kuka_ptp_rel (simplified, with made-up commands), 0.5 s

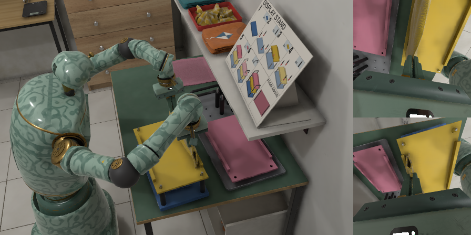R joints 142 51 -101 87 -105 120 -99, 579 -285 245, 2 18 -98, -99 -10 -4, 5. L joints 132 0 -84 70 145 -114 27, 555 -82 244, 6 -16 -98, -99 -11 -4, 4. Torso joints 124. Base. Camera 390 -1215 1237, 11 73 -67, 97 -21 -7

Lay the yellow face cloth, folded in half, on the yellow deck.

R: PTP_REL {A1 -2.42, A2 7.12, A3 2.91, A4 11.75, A5 -0.65, A6 -6.80, A7 7.71}
R: GRIP(0.0)
L: PTP_REL {A1 -1.08, A2 2.59, A3 -0.94, A4 12.01, A5 -7.91, A6 5.96, A7 4.70}
L: GRIP(1.2)
